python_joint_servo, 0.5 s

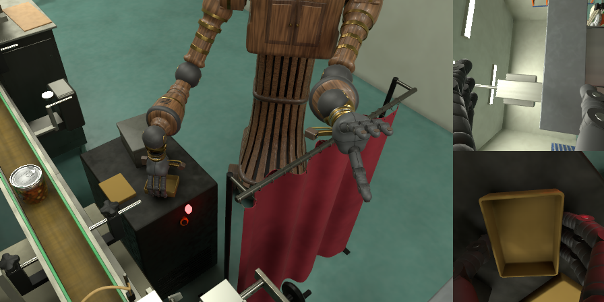R joints 19 22 74 21 -94 -6, 545 -413 23, -1 1 -100, 100 -1 -1, 79, tips 0 -52 145, 23 45 147, 0 44 147, -23 44 147. L joints 59 -16 60 -58 -27 36, 914 131 607, 96 19 19, 16 13 -98, 126, tips 0 76 145, 23 -74 147, 0 -74 147, -23 -74 147. Torso joints 659. Camera 1470 -81 1171, -70 -7 -71, -12 99 2
right.servo_j([0.326, 0.376, 1.287, 0.361, -1.636, -0.096])
right.gripper.move(0.079)
right.move_thumb(0.000, -0.052, 0.145)
right.move_index(0.023, 0.045, 0.147)
right.move_middle(0.000, 0.044, 0.147)
right.move_ring(-0.023, 0.044, 0.147)
left.servo_j([1.029, -0.274, 1.052, -1.014, -0.467, 0.627])
left.gripper.move(0.126)
left.move_thumb(0.000, 0.076, 0.145)
left.move_index(0.023, -0.074, 0.147)
left.move_middle(0.000, -0.074, 0.147)
left.move_ring(-0.023, -0.074, 0.147)
torso.move(0.659)

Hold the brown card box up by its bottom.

right.servo_j([0.295, 0.389, 1.400, 0.380, -1.692, -0.005])
right.gripper.move(0.061)
right.move_thumb(0.000, -0.040, 0.145)
right.move_index(0.023, 0.039, 0.147)
right.move_middle(0.000, 0.038, 0.147)
right.move_ring(-0.023, 0.038, 0.147)
left.servo_j([1.043, -0.267, 1.025, -1.042, -0.392, 0.633])
